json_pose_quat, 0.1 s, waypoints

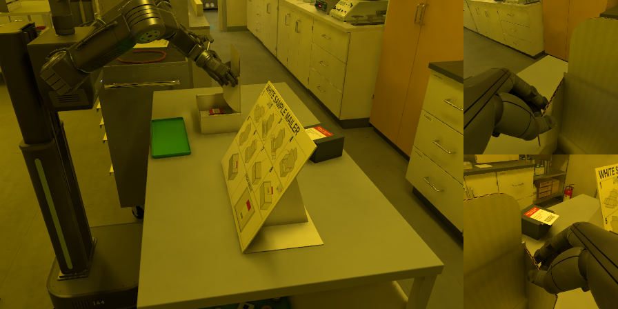R 597 -82 189, 53 27 -80, 47 -88 2, 1, tips 15 35 104, 20 51 107, 5 45 105, -9 36 47, -18 35 43. L 578 121 179, 53 -27 -80, -47 -88 -1, 1, tips 16 -33 104, 20 -50 107, 5 -44 105, -9 -36 47, -18 -35 43. Base. Camera 404 -1365 621, 12 86 -49, 99 -15 -2
{"right": {"position": [0.597, -0.082, 0.189], "rotation": [0.068, -0.921, -0.233, -0.306], "gripper": 0.001, "thumb": [0.015, 0.035, 0.104], "index": [0.020, 0.051, 0.107], "middle": [0.005, 0.045, 0.105], "ring": [-0.009, 0.036, 0.047], "little": [-0.018, 0.035, 0.043]}, "left": {"position": [0.578, 0.121, 0.179], "rotation": [0.069, 0.921, -0.232, 0.306], "gripper": 0.001, "thumb": [0.016, -0.033, 0.104], "index": [0.020, -0.050, 0.107], "middle": [0.005, -0.044, 0.105], "ring": [-0.009, -0.036, 0.047], "little": [-0.018, -0.035, 0.043]}, "base": [0.000, 0.000, 0.000]}

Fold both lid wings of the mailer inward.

{"right": {"position": [0.560, -0.077, 0.172], "rotation": [0.113, -0.909, -0.268, -0.298], "gripper": 0.000, "thumb": [0.010, 0.043, 0.101], "index": [0.018, 0.039, 0.103], "middle": [0.004, 0.040, 0.103], "ring": [-0.008, 0.035, 0.048]}, "left": {"position": [0.546, 0.118, 0.156], "rotation": [0.112, 0.919, -0.251, 0.282], "gripper": 0.000, "thumb": [0.011, -0.043, 0.101], "index": [0.018, -0.035, 0.103], "middle": [0.005, -0.042, 0.104], "little": [-0.018, -0.034, 0.043]}}
